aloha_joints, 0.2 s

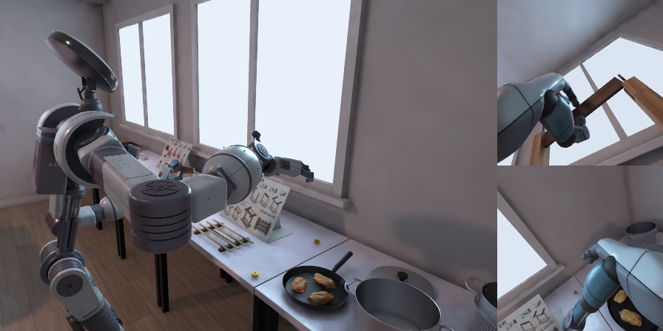R joints 133 98 -120 128 -135 41 -64, 615 -439 1239, 59 58 -56, 70 -71 0, 119, tips 22 -21 148, 30 137 149, 6 137 151. L joints 0 21 11 106 18 30 7, 628 423 1056, 100 2 1, 1 -1 -100, 14, tips 26 -36 133, 25 -85 137, 9 -56 79. Torso joints 547. Base. Camera -235 -1228 1577, 62 74 -26, 77 -63 3
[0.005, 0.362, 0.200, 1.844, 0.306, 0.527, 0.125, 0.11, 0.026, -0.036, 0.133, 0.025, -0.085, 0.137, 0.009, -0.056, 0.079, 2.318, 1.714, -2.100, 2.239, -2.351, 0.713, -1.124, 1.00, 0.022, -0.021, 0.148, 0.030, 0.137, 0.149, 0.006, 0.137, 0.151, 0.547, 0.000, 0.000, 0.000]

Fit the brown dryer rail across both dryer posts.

[0.009, 0.365, 0.198, 1.839, 0.302, 0.525, 0.122, 0.00, 0.025, -0.048, 0.127, 0.028, -0.066, 0.128, 0.009, -0.056, 0.078, 2.318, 1.713, -2.100, 2.238, -2.351, 0.713, -1.124, 1.00, 0.022, -0.021, 0.148, 0.030, 0.137, 0.149, 0.006, 0.137, 0.151, 0.547, 0.000, 0.000, 0.000]
